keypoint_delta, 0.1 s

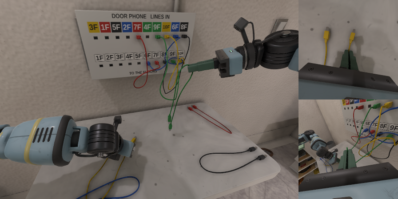R 137 118 394, -90 31 31, 31 -4 95, 3. L -94 449 340, 18 86 49, 94 -1 -33, 2. Base. Head 2 31. Camera 1207, 0 51 86, 100 0 0

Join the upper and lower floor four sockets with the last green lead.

R500500500501500504499500496 L500500500496500501504500498 B500500500
